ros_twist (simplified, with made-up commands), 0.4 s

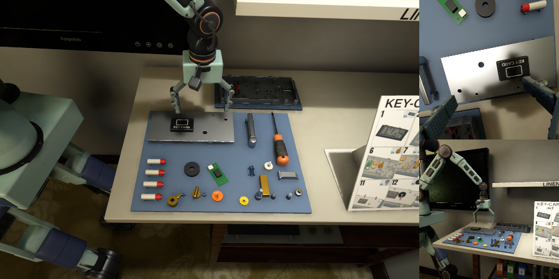R 416 269 74, 0 0 -100, -97 -24 0, 130. Base. Camera 506 -229 613, -7 59 -81, 99 16 3

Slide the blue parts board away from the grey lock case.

twist: {linear: {x: 0.002, y: 0.113, z: -0.036}, angular: {x: 0.00, y: 0.00, z: -0.15}}
gripper: {position: 0.130}
cmd_vel: {linear: {x: 0.000, y: 0.000}, angular: {z: 0.000}}
